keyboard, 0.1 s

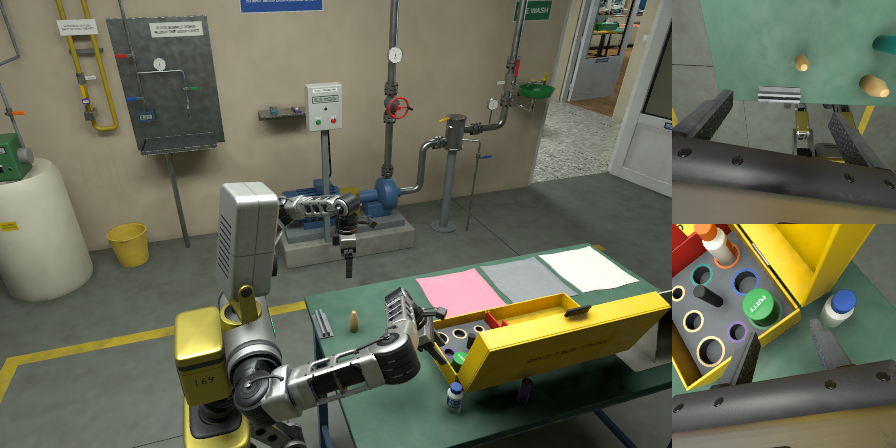R 280 909 881, 60 79 -8, -14 0 -99, 58. L 21 784 1141, 0 100 0, 9 0 -100, 110. Base. Camera 1037, -1 49 87, 100 2 0

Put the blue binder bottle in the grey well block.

R> a5 f1 s12 q4 l2
